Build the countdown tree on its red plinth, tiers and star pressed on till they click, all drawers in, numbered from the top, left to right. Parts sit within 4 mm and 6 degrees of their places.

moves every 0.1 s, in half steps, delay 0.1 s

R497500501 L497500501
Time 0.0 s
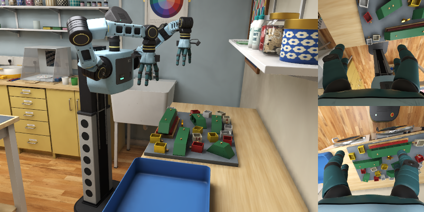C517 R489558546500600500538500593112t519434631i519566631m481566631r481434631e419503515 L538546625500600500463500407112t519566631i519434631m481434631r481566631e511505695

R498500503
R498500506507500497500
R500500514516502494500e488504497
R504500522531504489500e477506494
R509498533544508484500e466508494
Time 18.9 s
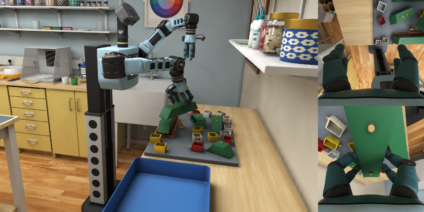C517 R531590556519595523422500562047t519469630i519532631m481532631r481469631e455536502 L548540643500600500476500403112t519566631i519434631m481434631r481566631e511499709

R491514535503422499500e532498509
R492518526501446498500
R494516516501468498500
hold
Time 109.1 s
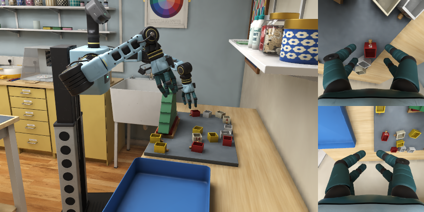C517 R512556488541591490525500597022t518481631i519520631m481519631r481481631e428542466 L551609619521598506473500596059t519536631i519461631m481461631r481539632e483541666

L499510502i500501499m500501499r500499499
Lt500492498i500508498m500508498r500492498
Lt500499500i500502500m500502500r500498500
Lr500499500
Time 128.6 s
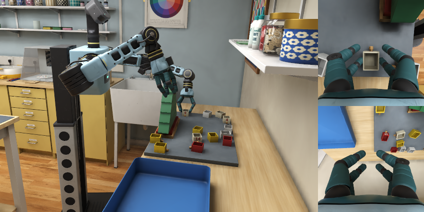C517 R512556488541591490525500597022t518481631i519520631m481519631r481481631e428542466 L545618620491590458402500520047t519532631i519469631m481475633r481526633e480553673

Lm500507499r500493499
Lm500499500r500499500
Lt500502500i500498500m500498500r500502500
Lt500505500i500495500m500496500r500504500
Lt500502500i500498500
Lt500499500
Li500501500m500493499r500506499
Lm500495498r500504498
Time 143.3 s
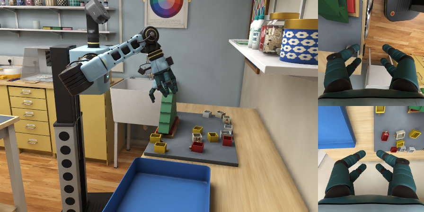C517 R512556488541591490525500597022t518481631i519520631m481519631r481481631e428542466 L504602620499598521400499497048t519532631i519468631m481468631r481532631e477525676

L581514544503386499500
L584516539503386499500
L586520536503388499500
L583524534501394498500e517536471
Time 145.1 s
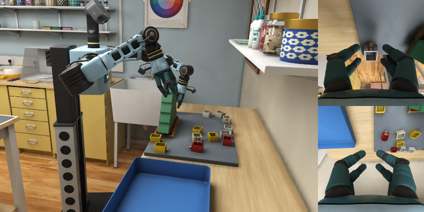C517 R512556488541591490525500597022t518481631i519520631m481519631r481481631e428542466 L531613632478597505474500403048t519532631i519468631m481468631r481532631e482538670

L497532501501498498500
L499538502
L499540502
L499534502500500500500
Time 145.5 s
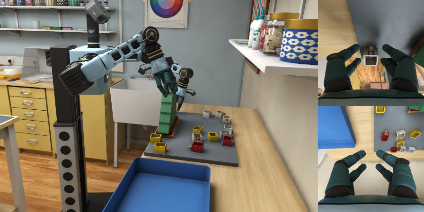C517 R512556488541591490525500597022t518481631i519520631m481519631r481481631e428542466 L531618632478597506475500403048t519532631i519468631m481468631r481532631e482540669

L496524502
L496514502
hold
hold
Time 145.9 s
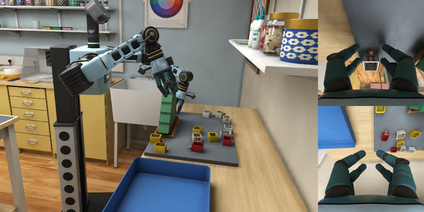C517 R512556488541591490525500597022t518481631i519520631m481519631r481481631e428542466 L531622632478597506475500403048t519532631i519468631m481468631r481532631e482543668

hold
Lm500508500r500492500
Lm500512500r500488500
hold
Lm500509500r500491500
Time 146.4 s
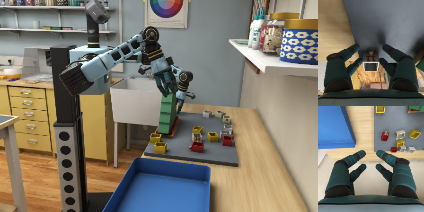C517 R512556488541591490525500597022t518481631i519520631m481519631r481481631e428542466 L531622632478597506475500403048t519532631i519468631m481474632r481526632e482543668

Lm500514499r500486498
Lm500514498
hold
Lm500514497
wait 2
L497490501
L497478501
L496458502500504500500e499474502
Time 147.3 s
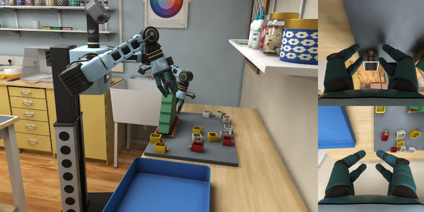C517 R512556488541591490525500597022t518481631i519520631m481519631r481481631e428542466 L531621632478597506475500403048t519532631i519468631m481475633r481526633e482543668

L492442502500510500500e497462505
L484436499500526500500
L473440497499546502500
L462456496501572503500
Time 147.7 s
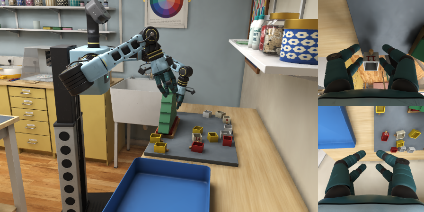C517 R512556488541591490525500597022t518481631i519520631m481519631r481481631e428542466 L530613632479597508467500405048t519532631i519468631m481475633r481526633e482538669

L451470494502592504500
L443482491504606505500e492474512
L440486489504612505500e491474513
L437488487504614505500e491470511
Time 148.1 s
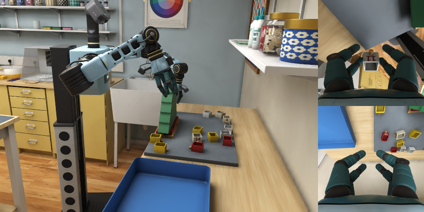C517 R512556488541591490525500597022t518481631i519520631m481519631r481481631e428542466 L523608630484597518426501433048t519532631i519468631m481475633r481526633e480533672

L437492482505614503500e491472511
L435494478506614502500e491472506
L436496474506614502500
L435498468509614501500
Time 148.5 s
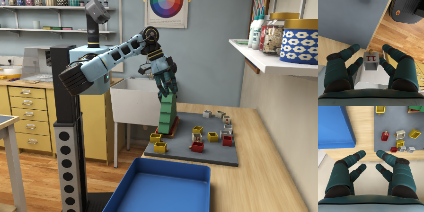C517 R512556488541591490525500597022t518481631i519520631m481519631r481481631e428542466 L514607627499596528400501491048t519532631i519468631m481475633r481526633e478528674

L438500463507614500500
L440504457508612498500e498484492
L440508453507612497500e499482487
L442510449508612496500
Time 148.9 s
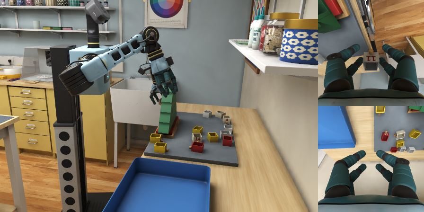C517 R512556488541591490525500597022t518481631i519520631m481519631r481481631e428542466 L504607621517595527415501552048t519532631i519468631m481475633r481526633e477525675

L445514446506614494500
L450516445504614493500
L453518444503614492500e501494491
L458522443501612491500e501496491
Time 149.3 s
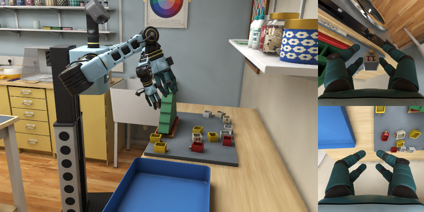C517 R512556488541591490525500597022t518481631i519520631m481519631r481481631e428542466 L497609612534593514462500593048t519532631i519468631m481475633r481526633e478523672

L465524445500608493500e501498496
L477524448499594494500e502506497
L490520457498576496500e502506501
L504514469498550496500
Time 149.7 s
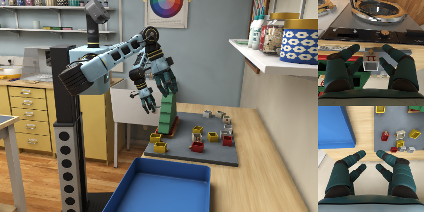C517 R512556488541591490525500597022t518481631i519520631m481519631r481481631e428542466 L492613602540591493519499598048t519532631i519468631m481475633r481526633e478522671

L512508482497530498500
hold
hold
hold
